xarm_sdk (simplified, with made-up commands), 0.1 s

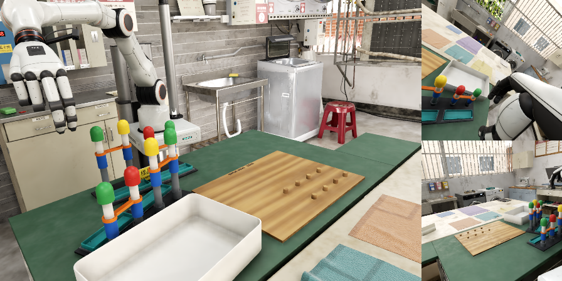R 626 -416 1132, 7 1 -100, 100 4 7, 72, tips 21 20 177, 34 113 178, 9 114 178, -14 57 94, -30 55 84. Base. Camera 1417 -451 1317, -82 46 -34, 50 86 -6
arm.set_servo_cartesian([625.7, -416.3, 1132.4, 176.0, -0.4, 92.2])
arm.set_gripper_position(451)
arm.move_thumb(21.4, 19.6, 176.6)
arm.move_index(33.8, 113.1, 178.0)
arm.move_middle(8.6, 113.5, 178.3)
arm.move_ring(-13.9, 56.9, 93.9)
arm.move_little(-30.0, 55.5, 84.4)
base.move(0.0, 0.0, 0.0)

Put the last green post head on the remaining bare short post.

arm.set_servo_cartesian([609.4, -421.6, 1132.4, 176.7, -0.6, 92.3])
arm.set_gripper_position(452)
arm.move_thumb(21.5, 19.1, 176.6)
arm.move_index(33.8, 113.5, 177.9)
arm.move_middle(8.6, 113.6, 178.2)
arm.move_ring(-14.0, 56.8, 93.5)
arm.move_little(-29.6, 55.6, 84.4)
base.move(-0.1, 0.2, 0.0)
